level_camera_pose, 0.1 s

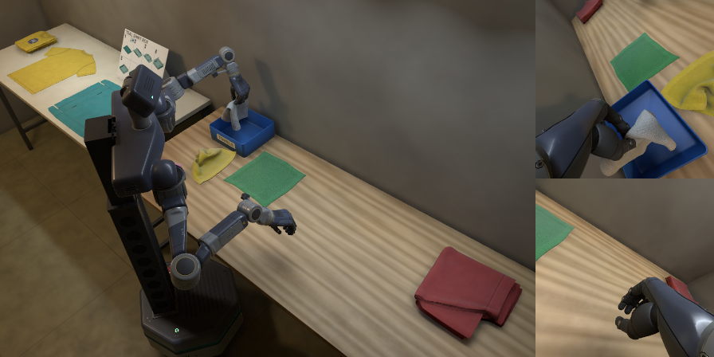R -26 1372 1137, 7 100 4, 87 -8 48, 11, tips 15 34 124, 21 59 125, 4 59 125, -13 60 122, -28 62 109. L -227 1289 1878, -23 95 22, -70 -31 64, 4, tips 17 -31 125, 21 -50 126, 8 -50 126, -13 -48 122, -28 -49 110. Base. Camera 2305, -4 69 72, 100 6 0
R494843534507600504587492548011t500500500i500500500m500500500r500500500l500500500 L443822720477595522430469564004t500500500i500500500m500500500r500500500l500500500 B500500500

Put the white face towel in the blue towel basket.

Rt500499500 L443825720476595522431467564000t502463485i498519491m497512494
